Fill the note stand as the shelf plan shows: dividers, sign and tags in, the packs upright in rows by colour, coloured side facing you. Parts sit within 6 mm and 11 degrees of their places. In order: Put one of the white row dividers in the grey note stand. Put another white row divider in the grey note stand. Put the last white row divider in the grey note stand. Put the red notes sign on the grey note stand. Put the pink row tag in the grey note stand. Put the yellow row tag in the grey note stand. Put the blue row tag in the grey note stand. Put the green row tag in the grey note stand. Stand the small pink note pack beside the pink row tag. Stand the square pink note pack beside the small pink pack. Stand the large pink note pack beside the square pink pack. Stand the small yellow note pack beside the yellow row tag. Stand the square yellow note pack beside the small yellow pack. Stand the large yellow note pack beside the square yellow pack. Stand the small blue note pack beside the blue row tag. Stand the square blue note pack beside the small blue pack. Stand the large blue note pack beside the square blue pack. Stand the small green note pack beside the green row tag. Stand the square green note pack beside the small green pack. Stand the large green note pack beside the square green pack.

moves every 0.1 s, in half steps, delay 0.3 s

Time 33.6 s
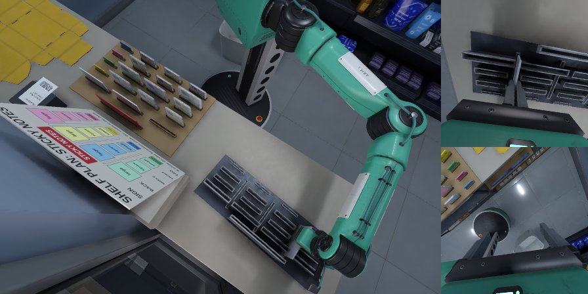C571 R413616496500600499449500586110e444604574 L576680226500600500424500564003e626618305

L500510502
L500508502
L500508502
L500508504
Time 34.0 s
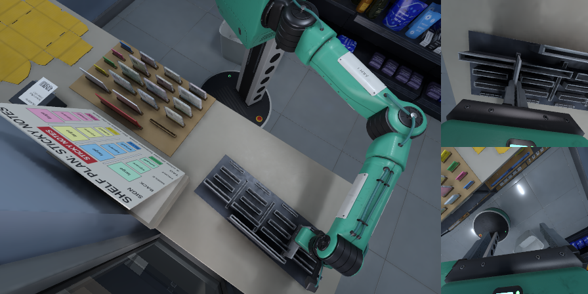C571 R413616496500600499449500586110e444604574 L576682226500600500424500564003e625618305

L500508504
hold
L500498502
hold
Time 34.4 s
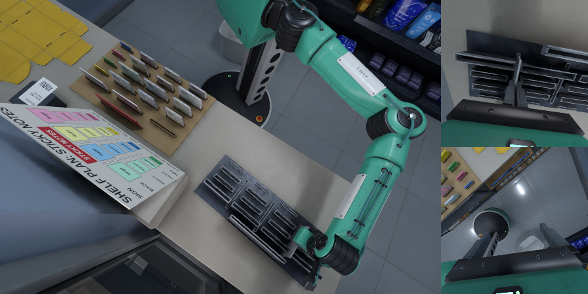C571 R413616496500600499449500586110e444604574 L576684226500600500423500564003e625618305

hold
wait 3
L500498502500500500514
L500498502500500500509
hold
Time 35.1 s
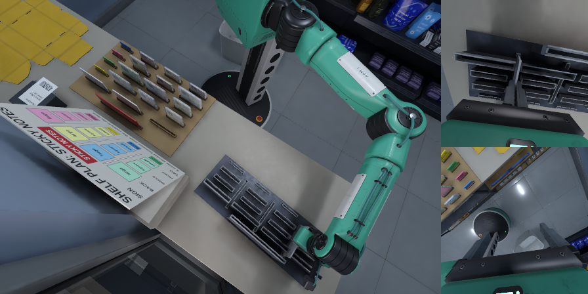C571 R413616496500600499449500586110e444604574 L576684226500600500423500564003e625618305

hold
L500490502
L500478502
L500464504
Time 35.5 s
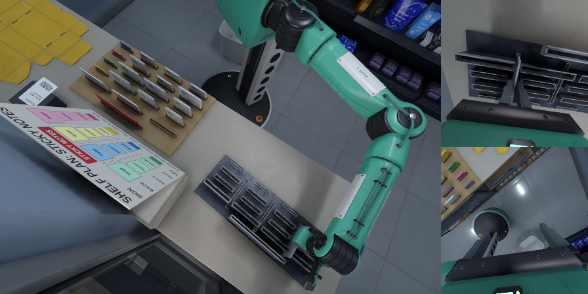C571 R413616496500600499449500586110e444604574 L576685226500600500423500564012e625618305

L497452508
L484452521
L463468543
L445484563500500500508
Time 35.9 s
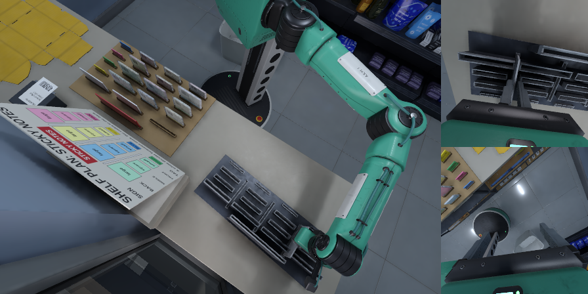C571 R413616496500600499449500586110e444604574 L576681226500600500423500564012e625618305

L432494576
L426496582500506500500
L424498582500516502500
L424498582502526502500
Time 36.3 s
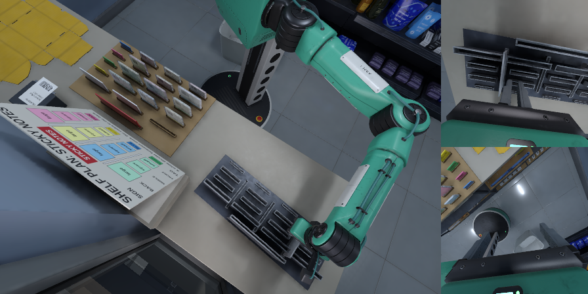C571 R413616496500600499449500586110e444604574 L569674234500600500423500564020e628617307

L422500583502532500500
L420500581502538500500
L420498579502540502500
L420498579502540502500
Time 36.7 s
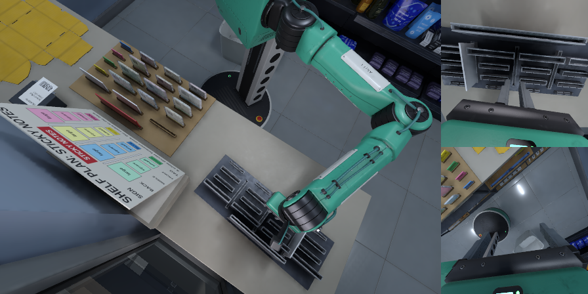C571 R413616496500600499449500586110e444604574 L553674251500600499431500572020e628617307

L420498579500540500500
L420498577500538500500
L418498577502538500500
L418500573502538502500
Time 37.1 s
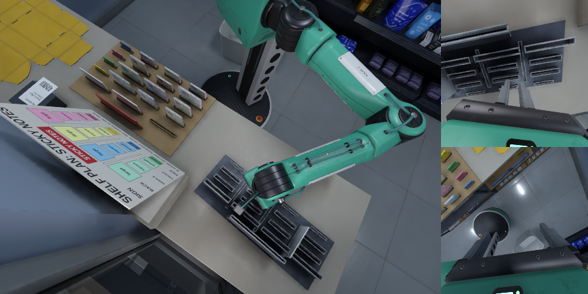C571 R413616496500600499449500586110e444604574 L536674268500600500454500589020e623617303

L416498573500540502500e429508466
Re500496498 L418498573500540500500e423504466
L416498573500540500500
L415498571500538500500
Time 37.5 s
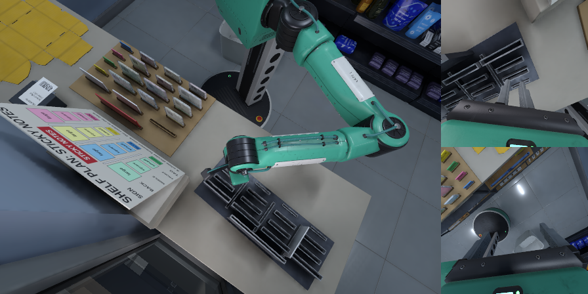C571 R413616496500600499449500586110e444604574 L518674284500600500480500598020e611620297

L415498571502538502500
L415500569502540502500
L413500569500540502500
L413498567500536500500e391502489
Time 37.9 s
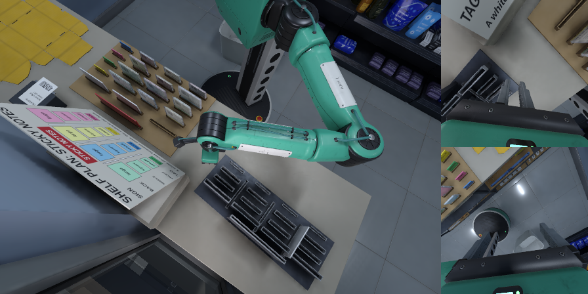C571 R413616496500600499449500586110e444604574 L500674299501600500509500600020e593621290

L413498565500532500500e387500497
L411498565500530502500e388500503
L413500565500524502500
L413500565500518500500
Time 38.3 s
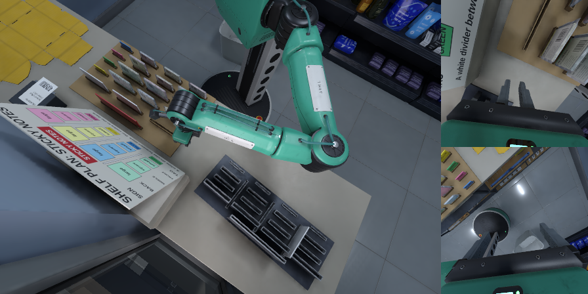C571 R413617496500600499449500586110e444604574 L482674314500600500537500593020e571623287

L411496561500512500500
L411498561500506502500
L409498562
L408498560e395498543
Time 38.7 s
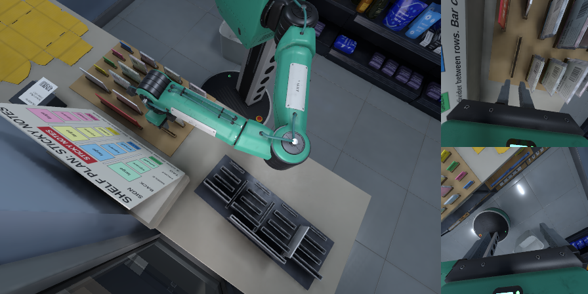C571 R413617497500600499449500586110e444604574 L463674328501600500553500585020e547623289

L408500558e398494548
L410498555
L416498553
L427498544
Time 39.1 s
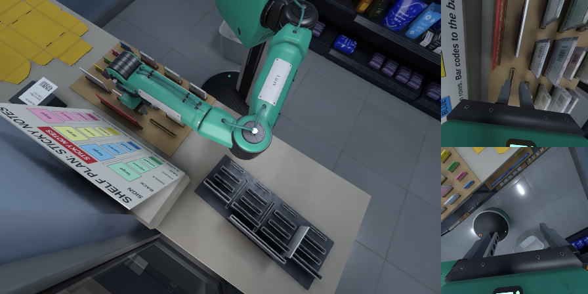C571 R413617497500600499449500586110e444604574 L443674341501600500556500583020e525624296

L444500533
L465500519
L487498507
L498498500
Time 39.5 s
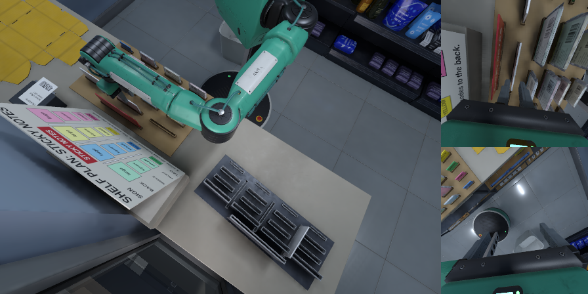C571 R413617497500600499449501586110e444604574 L425674352501600500556500583020e507624307

hold
hold
hold
L504498500
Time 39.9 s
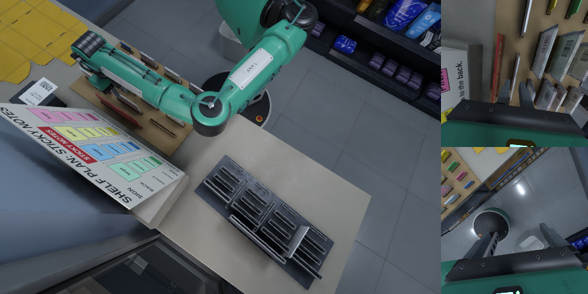C571 R413617497500600499449501586110e444604574 L420674355500600500555500583020e502624311

L506500498
L506500498
hold
L504498500
hold
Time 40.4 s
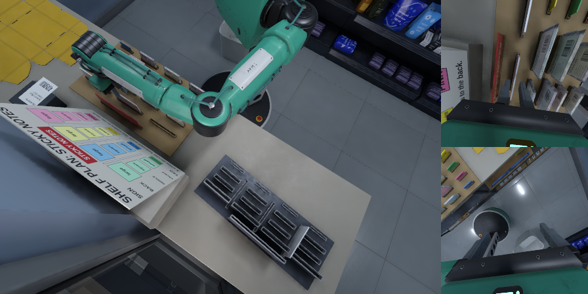C571 R413617497500600499449501586110e444604574 L420674355500600500555500583020e503624310

hold
L504508500
L504522500500502500500
L504532500
L504536500
L504532500e500514502
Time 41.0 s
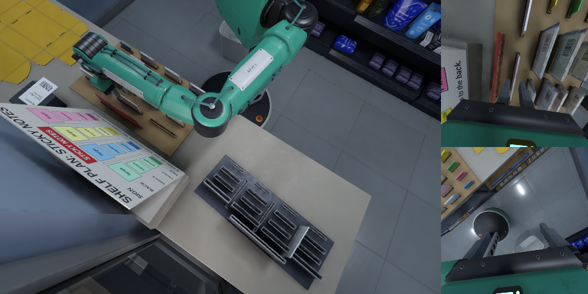C571 R413617497500600499449501586110e444604574 L420676355500600500556500583020e503624310

L504524500e498506502
L502514500
hold
hold
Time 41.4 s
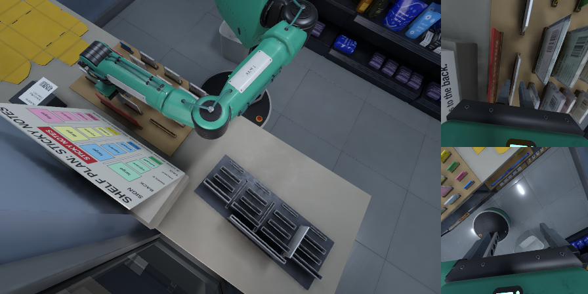C571 R413616497500600499449501586110e444604574 L421683355500600500556500583020e503628310

L504498500500500500480
hold
hold
hold
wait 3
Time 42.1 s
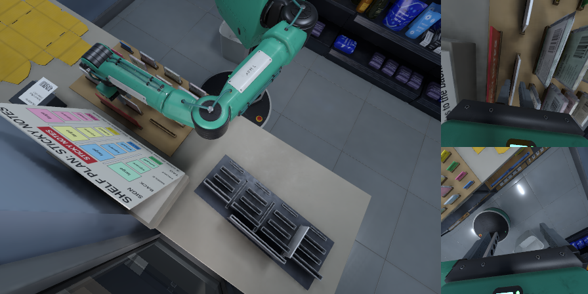C571 R413617497500600499449501586110e444604574 L421684355500600500556500583020e503628310

hold
L502484500
L504466500
L506452498
L515448493
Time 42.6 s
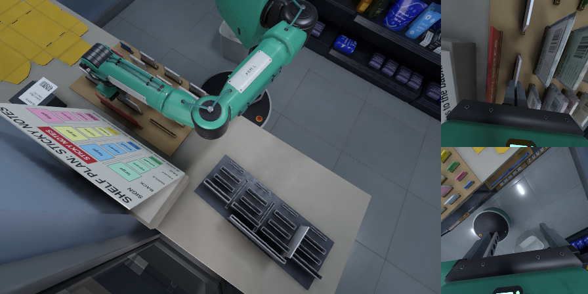C571 R413617497500600499449501586110e444604574 L421684355500600500556500583003e503628310

L538456477500498500500
L563470461500492500500
L582480447502480500500e574494450
L590486441502468500500e584494449
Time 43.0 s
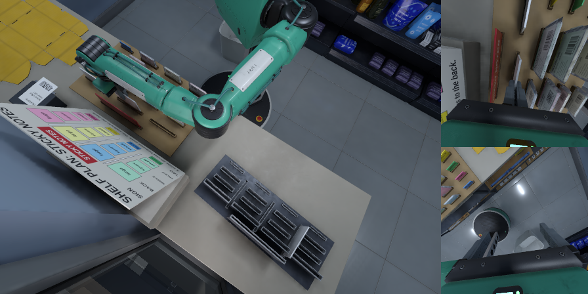C571 R413617497500600499449501586110e444604574 L422676354500600500556500583003e504624309

L594488440500462500500e588496453
L594490440500460498500e593494456
L591488438500460498500
L593488436500460498500
